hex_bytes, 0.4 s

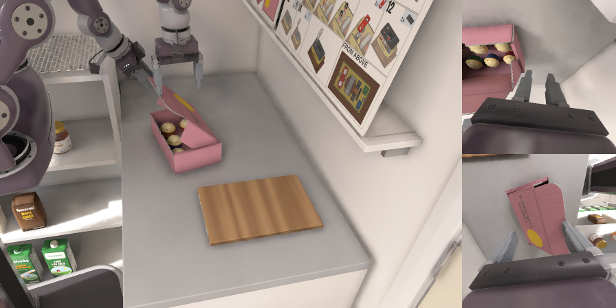R -115 472 857, 0 100 0, -94 0 -35, 90. L -220 528 996, 47 82 32, -27 -21 94, 30. Base. Camera 683, 2 63 78, 100 -4 0

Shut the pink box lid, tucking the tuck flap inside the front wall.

7FC8B38DC8008008000A77628B07EC8649D69C2AEA800800800
